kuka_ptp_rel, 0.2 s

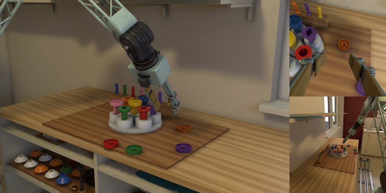R joints 70 36 96 47 50 -107, 490 -730 1018, 57 6 -82, 9 -100 -1, 72. Torso joints 43. Base. Camera -573 -1493 1423, 75 61 -27, 63 -78 0

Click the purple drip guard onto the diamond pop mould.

PTP_REL {A1 2.20, A2 2.45, A3 -3.49, A4 -0.92, A5 1.07, A6 0.68}
